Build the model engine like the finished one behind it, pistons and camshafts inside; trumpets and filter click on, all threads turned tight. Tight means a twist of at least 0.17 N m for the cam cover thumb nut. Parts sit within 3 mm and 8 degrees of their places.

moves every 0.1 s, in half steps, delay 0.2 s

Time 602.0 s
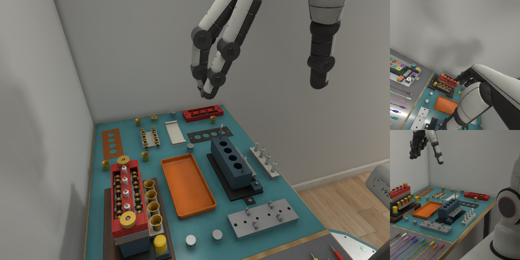C537 R524531323501600500401501484136t521485675i530648677m506649678r482650673l460647646e658459323

hold
B499496500
B498487500
R501498504 B496474500
B495463500
B493453500
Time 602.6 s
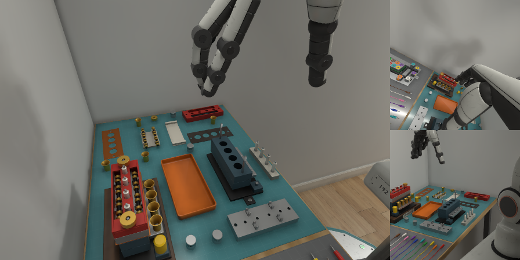C537 R524531328501600501401501484136t521485675i530648677m506649678r482650673l460647646e658459329

B492445500
B491441500
B491439500
B491440499
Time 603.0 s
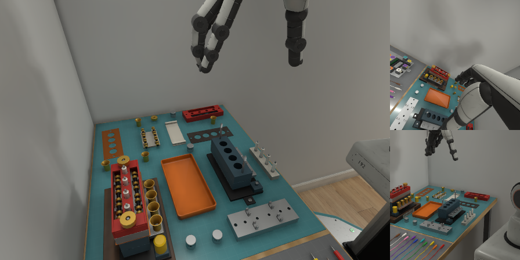C537 R524530352501600500401501484136t521485675i530648677m506649678r482650673l460647646e658459353

B492444499
B493450500
B494458500
B495469500
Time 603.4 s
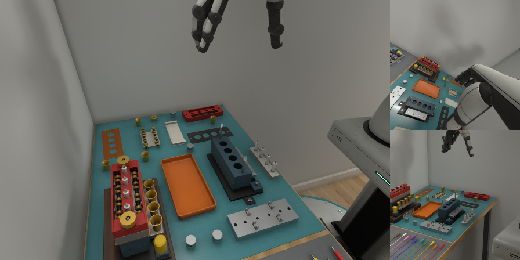C537 R523530378501600500401501484136t521485675i530648677m506649678r482650673l460647646e657459378

B497480500
hold
R501500494
hold
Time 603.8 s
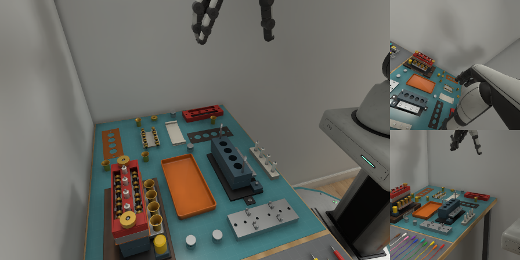C537 R523530388501600499401501484136t521484675i530648677m506649678r482650673l460647646e657459387

hold
hold
hold
Ri498500500m500488500r500497501
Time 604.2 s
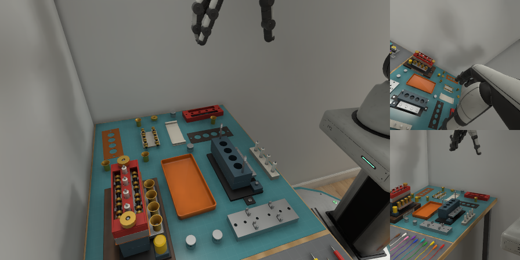C537 R523531387501600500401501484136t521484675i530648677m506649678r482650673l460647646e657459387

Ri496500500m500457491r500465500l501486506
Ri493500499m501426462r501423476l505444506
Ri494500499m503433441r503420439l510414475
Rm506464443r504453426l509432438
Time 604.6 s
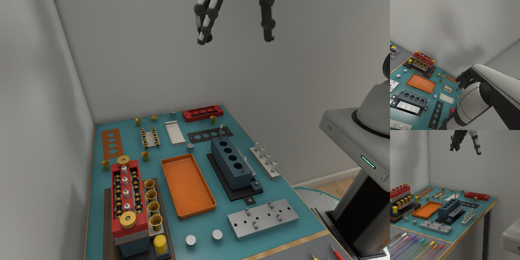C537 R523531387501600500401501484117t521485675i525648677m503597664r482604669l462622654e657459387

Rm502490474l505471442
Rm500497490l500498467
Rm500500495l501501493
Rr500500498l501500497
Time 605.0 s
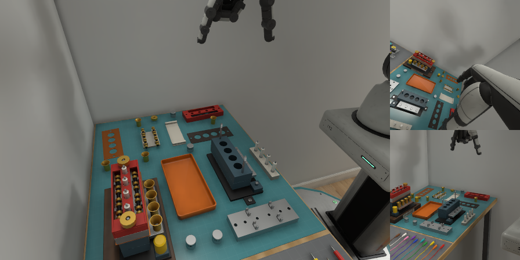C537 R523531387501600500401501484099t521484675i522648676m509561611r486557596l470554590e657459387

R496500498t500503501i500490502l500501497
R473502489500506500500t500508501i500484502
R445506477497512500500t500511501i500483501
R421526467494522499500t500511500i500487500
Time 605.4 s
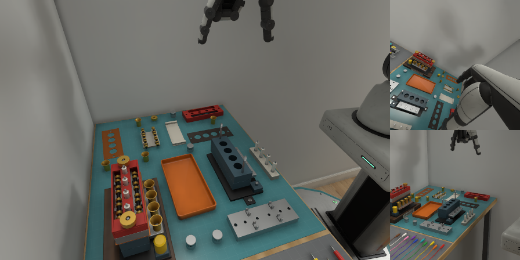C537 R521531386501600500401501486091t522488676i522638678m509562606r486557594l470555585e655459388

R406544461493530501500t500512500i500487500
R401556457494536502500t500513500i500487500
R403560458493542504500t500513500i500487496
R409560458491544505500t500512500i500488488
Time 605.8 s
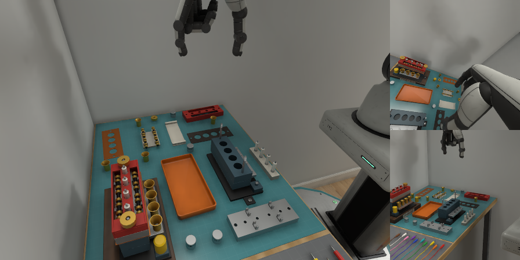C537 R501539378502600495400502507065t522504677i522619678m509562606r486557594l469555585e636458388

R411558461491544508500t500511500i501488481
R411562461494544508500t500510496i502489484
R410566460494544508500t500510490i502490492
R414568462494540508500t501510482i501496498
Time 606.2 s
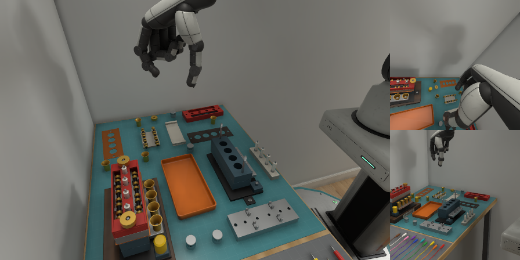C537 R481553368497599489408502540040t522520676i523601659m509562606r486557594l469555585e614463384

R420566465495534507500t501509483i500496500
R429562470496528508500t501510489i500497500
R443554474498520507500t500506498i500499499
R459548482498512504500i501493497m500500498r500500499l501500498
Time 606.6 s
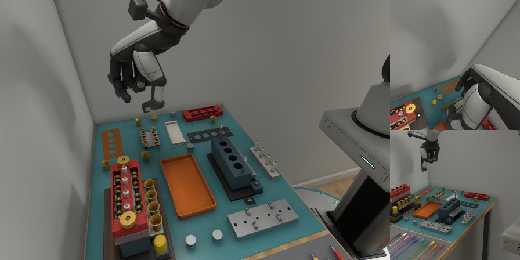C537 R462568360491599487422501562024t523533656i524595657m509562606r486557594l469555585e593474376

R473540489t500496499i500499500m499500500r500500501l501500500
R487522497500502503500t501499498m500500501r500500501
R496504501t501503498m500500501
Rt501508498i501494498m500500499r500500499l500500499
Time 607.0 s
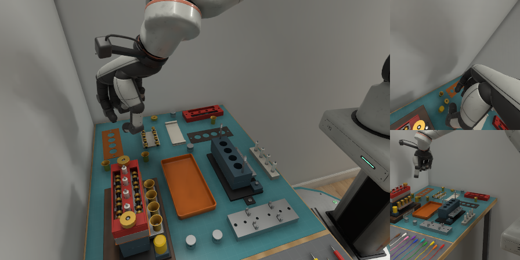C537 R455577357489599487426501567022t523534655i524593656m509562605r486557594l470555585e585481373

Rt501516495i502485494m500500496r500500496l500500496
Rt500501500i500499500m500500501r499500500l500500499
Rt500497502i499507503m500500502r500500501l500500501
R503498503
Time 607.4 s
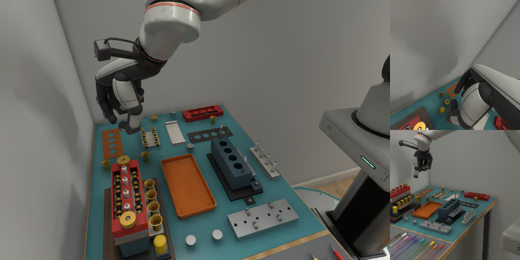C537 R455576357489598487426500567005t524546652i526584653m509561603r486557592l470555583e585481373

R504496502
R504496502
hold
hold
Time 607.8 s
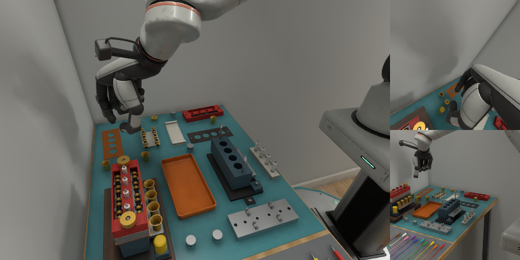C537 R455576357488598487426500567016t524540655i525593657m509562605r486557593l469555584e586480373

hold
R501504502e500508500
R501518502e500520500
R501532502e500534500
R501544502e497542500
R501548502e497544500
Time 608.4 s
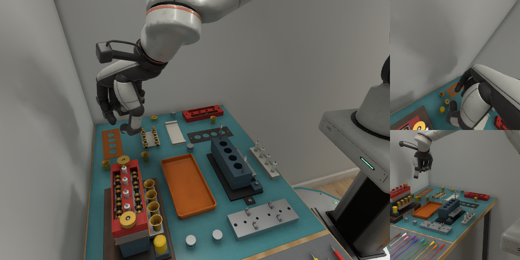C537 R455579357489598487426500567016t524540655i525593657m509562605r486557593l469555584e585484373

R503544503e500542500
R503538503e500540500
R503536500e500540500
R503536500e500540500
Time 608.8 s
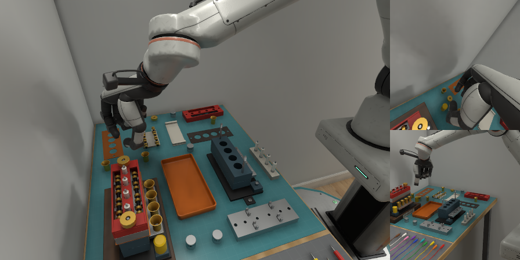C537 R455590358489598487426500567016t524540655i525593657m509562605r486557593l469555584e585494373

R501538502e500542500
R501538502e500542500
R501538502e500542500
R503536500e500542500
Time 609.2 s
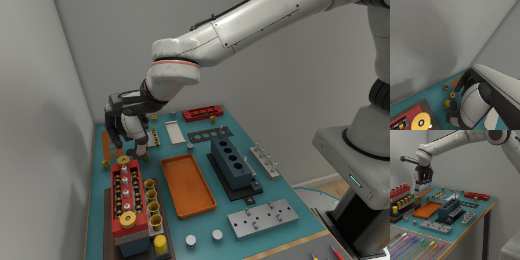C537 R455599358489598487426500567016t524540655i525593657m509562605r486557593l469555584e585503373

R501526502e503538500
R501512502e503524500
hold
hold
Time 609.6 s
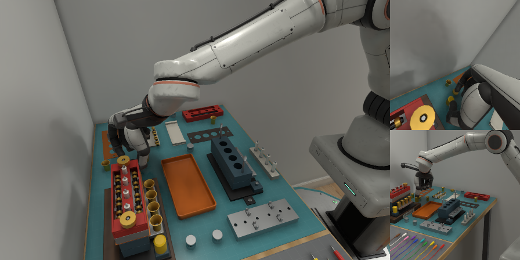C537 R455606357488598487426500567016t524540655i525593657m509562605r486557593l469555584e586510373

hold
hold
hold
R503502497
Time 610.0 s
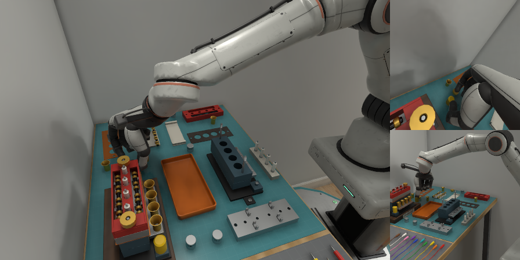C537 R455606357488598487426500567016t524540655i525593657m509562605r486557593l469555584e586510373

R503508495
R503516497
R503520500
R501514502
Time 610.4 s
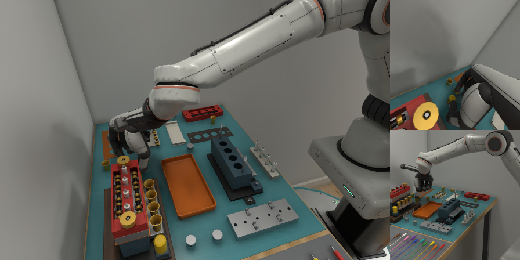C537 R456608357489599487426500567016t524540655i525593657m509562605r486557593l469555584e585511373

hold
hold
hold
Rt500508500i500495500
hold
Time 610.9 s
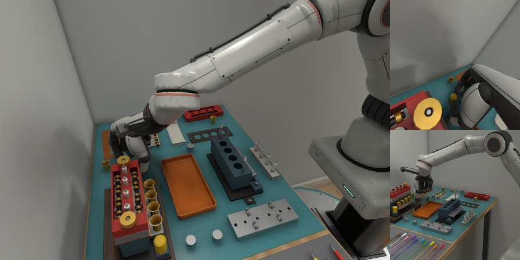C537 R455610357489598487426500567016t524540655i525593657m509562605r486557593l469555584e585511373

Ri500494500
Ri501494500
Ri501494500
Rt500501500i501494500
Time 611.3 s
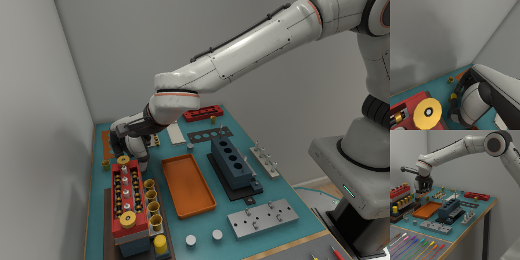C537 R455610357489598487426500567004t524548655i525586657m509561605r486557593l469555584e585511373

Rt500499499i500498498
Rt500502498i500497497m500500498r500500498l501500498
Rt501505497i501496497m500499495r500500496l501501496
Rr500500496
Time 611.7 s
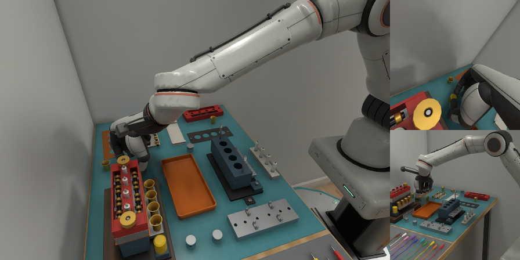C537 R455610357489598487426500567004t524547654i526583656m509561605r486557593l470555584e585511373

R510484502t501506498i501495499m500500495r500500496l501501496
R522462505500502500500m500500495r500500496l501501497
R545440507500508500500i501494498m500500496r500501496l501501497
R573428507500514500500m500500496r500501496l500501497
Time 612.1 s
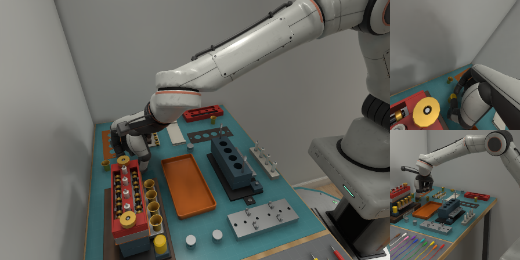C537 R458607357488598487426500567003t525548654i526583657m509561598r486557587l470557579e587509373

R595426502500516500500i500495498m500500496r500501496l500501497
R607430498500520497500m500500496r499501496l500501497
R611438497500524497500t501506497i501494497m500501497l500501497
R613446493500526497500m500502498r499502498
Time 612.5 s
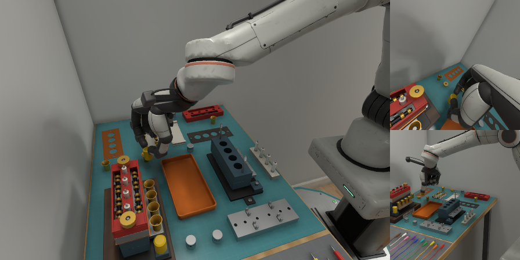C537 R473593358486598488433499575003t525548654i525583657m509561593r486558583l470558575e600500375

R616454490502528496500t500507498i501493497m500502498r500502498
R618460486501528494500m500502498l500500499
R621468484499528496500r500502499
R625474483499528496500
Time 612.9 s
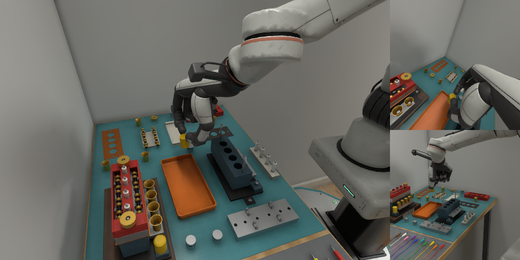C537 R501580355483598492452499588004t525548655i525583657m509563590r486560580l469559572e622491379

R626488480501528494500
R625502475501526494500
R611526471501524494500
R597556470499522496500
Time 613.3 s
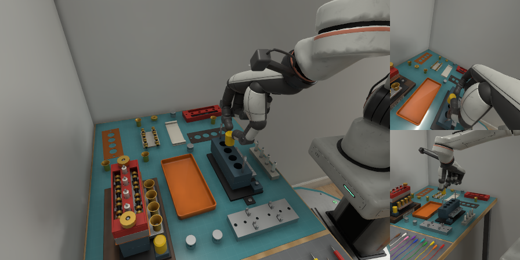C537 R528577351481598495471499596004t524548655i525583657m509564589r486561579l469559572e635489383

R564576474499516496500
R529584479501512494500
R503576485499508496500
R491564489499504496500
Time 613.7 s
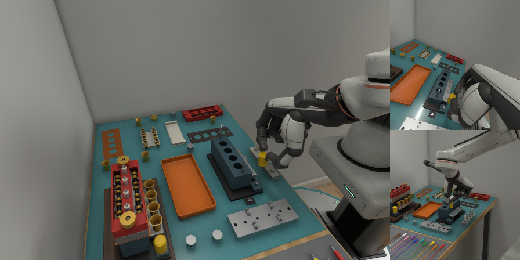C537 R542591345481598498484499599004t524548655i525583657m509564589r486561579l469559572e634489380

R492542496
R496516501
hold
R501498502t501505497i501494497
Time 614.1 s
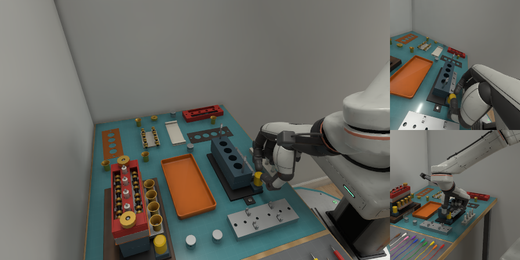C537 R541601344483599498486499599004t524548655i525583657m509564589r486561579l469559572e628490375

Rt501504498i501496498m500500501l501500501
Rt501503498i501497498m500499503r500499502l501499502
Rt500503499m500499504r500499503l501499503
R500500500r500499503l501499503
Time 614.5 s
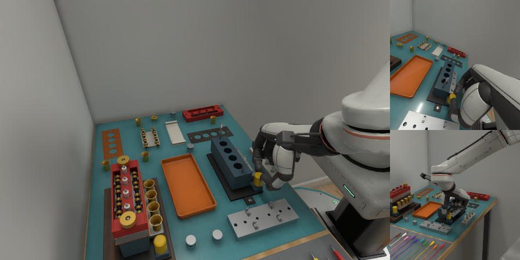C537 R541601344483599498486500599004t525548655i526583657m509564590r486561580l469559573e628490375

Rm500500502
hold
hold
R501498504499500506500
R505500509499500514500m500499501r500499501
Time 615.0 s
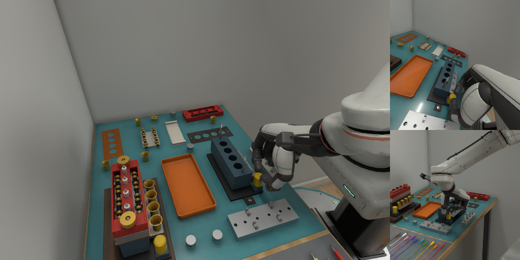C537 R541602343483599498486500599004t525548655i526583657m509563594r486560583l469558576e628490375

R508504509499500514500
R504506505499500508500
R501510502
R501510502
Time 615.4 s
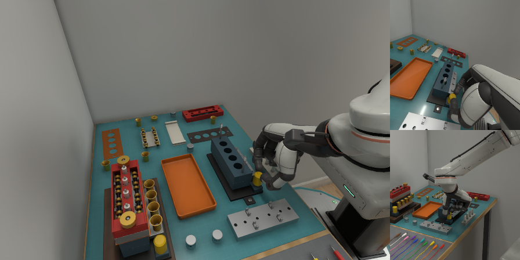C537 R541602344475597497486499599003t525548655i526583657m509562594r486559584l469558576e631490377

R500510503
R500510503
R501498502t500504498
Rt501505498i500496500m500501499r499501499l500500499
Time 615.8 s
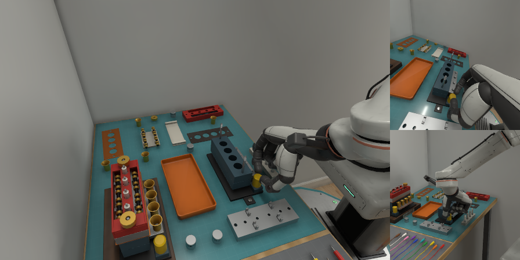C537 R541604344474597497486499599004t525548655i526583656m509562595r486559584l470558576e630490376

Ri500496499m500501498r499501498l500501499
Rm500501497r500501497l500501498
hold
hold
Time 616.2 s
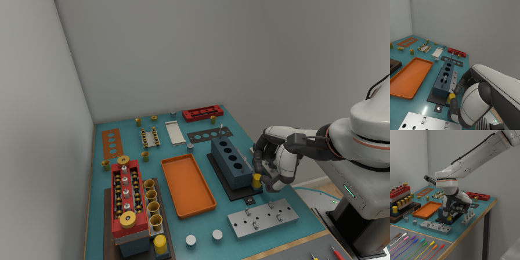C537 R541604344475597497486499599003t525548655i525583657m509563593r485560583l469558575e630490376

hold
R501504502t501506497i501494497
R501508502t501509496i502492496
R501512502t501510496i502491496m500500499r499501499l501500499
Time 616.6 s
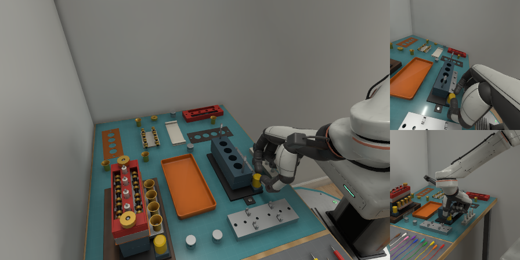C537 R541604344475597497486499599004t525548655i525582657m509563591r486560581l469559574e630490376

R498516501t501512495i502489495m500500498r499501498
R498518501t502514494i502487494l500501499
R498518501t502516493i502486493m500501499
R498520501t502517493i503484493
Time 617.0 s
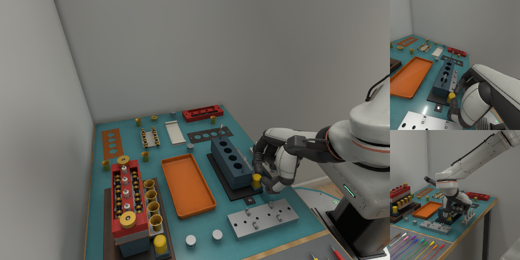C537 R541605344474597497486499599003t525548654i526582656m509563590r485561580l469559573e629490375

R498524501t502518492i504482491
R496520501
R494520499
R493524501
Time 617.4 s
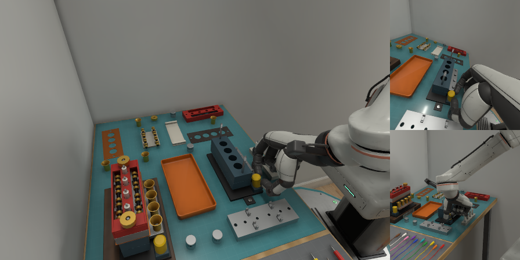C537 R542607345474596498487499599003t522548654i530582656m509564589r485561580l468560572e629490375

R492528499
R497500500500500500500
hold
R496504501
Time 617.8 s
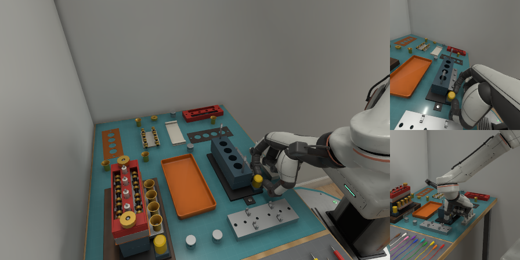C537 R542607345472596498487498599003t521548655i531581656m509564589r485561580l468560572e629490375

hold
hold
hold
R498500501500500500500
hold
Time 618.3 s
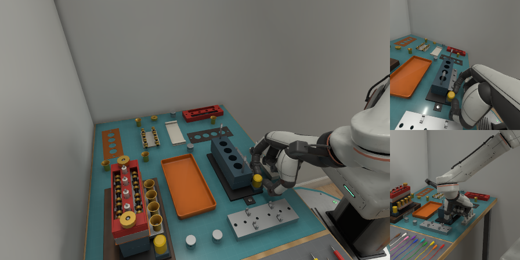C537 R542607345473596498487498599003t520549655i531581656m509564589r485561580l468560572e629490375

hold
hold
hold
R501500502i499482489
hold
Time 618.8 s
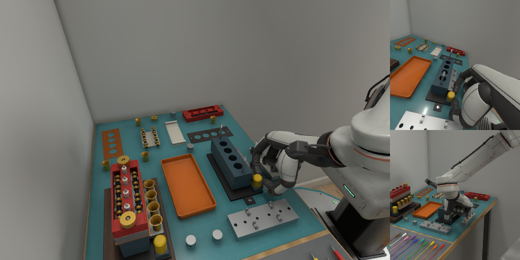C537 R542607345473596499488498599003t521549655i531581657m509564589r485561580l468560572e629490375

hold
Rt507518492i494486492
Rt504511496i496493498
R500498503r501501499
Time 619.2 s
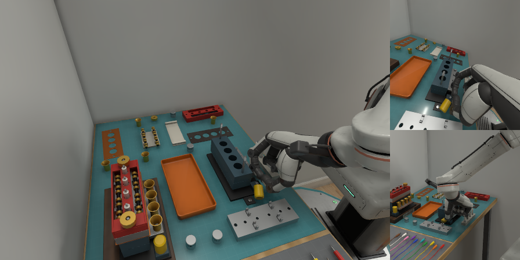C537 R542607345473596498487498599000t523558650i532571651m509564589r485561580l468560572e629490375

Rt504510495i500491495l499500500
R498500501t504506496i501495496m500499502r501499502l500499502
R497504500t502496500i497505501m500498509r500496505l502496504
R498504501499500498500t501488503i494516504m500499510r500495509l502497510
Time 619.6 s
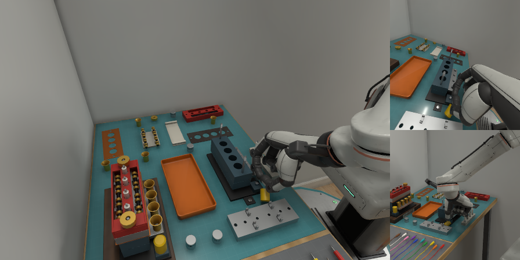C537 R542607345473596498487498599000t523559651i533571652m509564590r486561580l468559573e629490375

Rt501487503i497516504m500500509r500498507l501499505
Ri498511503m500500508r500500505l500500503
Rt500497501i498507503r499500503l501500502
Ri497505503r499500503
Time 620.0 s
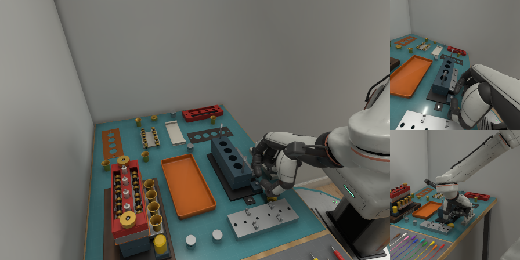C537 R542607344473596498487498599007t523546654i527585655m509562602r487557589l469556580e629490375

Rt501501500i498504503r500500503l501500503
R500496503i498504503r500500503
R498490501i498504503
R496484501t500501500
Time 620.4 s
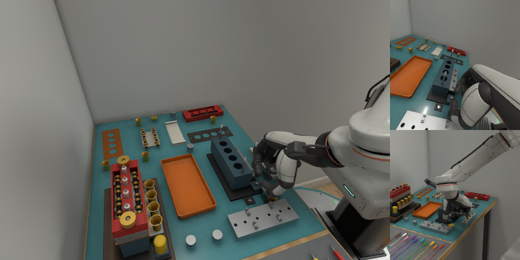C537 R542607344473596498487498599007t524546654i525586656m509562605r486557593l470556584e629490375

R494480499i499500500
R494478499i500498499
R496480501t500501500
R497486500
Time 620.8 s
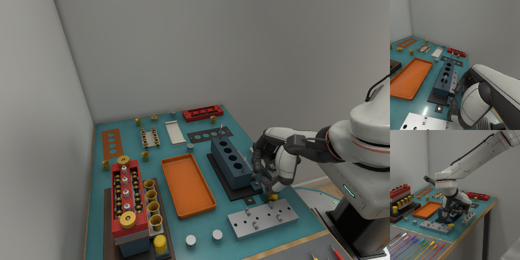C537 R541603344473596498487499599008t524547654i525588658m509562605r486557594l470556584e630490376

R498494501i500499499
hold
hold
hold
hold
